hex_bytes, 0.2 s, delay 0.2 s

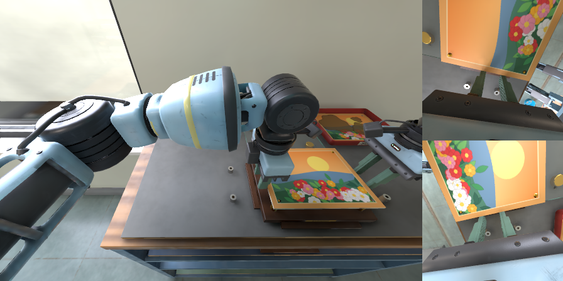R 385 329 209, -8 100 0, 0 0 100, 30. L 124 328 207, 6 100 1, 1 1 -100, 30. Base. Head 0 44. Camera 402, 0 69 72, 100 0 0

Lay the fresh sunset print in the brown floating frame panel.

7F47FC892800800800B9E7FC7F9896800800800B9E800800800800800
